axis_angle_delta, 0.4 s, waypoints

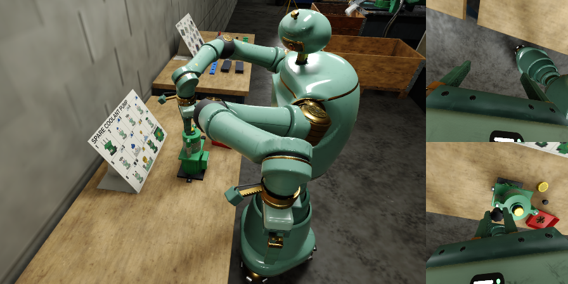R 470 110 271, 1 0 -100, 37 -93 0, 25. L 205 580 360, 0 0 -100, 0 -100 0, 110. Base. Camera 299 899 853, 7 -78 -63, -99 -10 2

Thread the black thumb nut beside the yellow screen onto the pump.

right position: 0.1 -0.1 -1.7; rotation: -0.05 0.25 -0.97 0.1; gripper: 0.0
base: 0.0 0.0 0.0
